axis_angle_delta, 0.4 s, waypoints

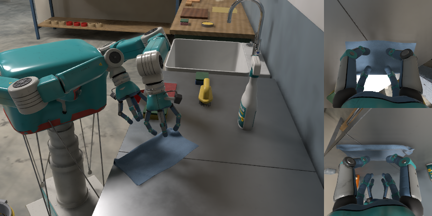R 516 120 101, 60 9 -79, 44 79 43, 51, tips 0 -33 123, 33 0 123, 0 32 123, -33 0 123. L 638 138 109, 33 4 -94, 77 -59 24, 52, tips 0 32 123, 32 0 123, 0 -33 123, -32 0 123. Camera 1265 -362 653, -68 53 -50, 60 80 2

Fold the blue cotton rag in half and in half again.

right position: 5.7 0.0 -4.3; rotation: -0.16 0.94 -0.29 3.5; gripper: 5.1; index: 0.0 0.0 -0.1; middle: 0.0 0.0 0.0; ring: -0.1 0.0 0.0
left position: 3.8 -0.7 -5.3; rotation: 0.00 0.08 -1.00 0.7; gripper: 5.2; thumb: 0.0 0.0 0.0; index: 0.0 0.0 0.0; middle: 0.0 0.0 0.0; ring: 0.0 0.0 0.0
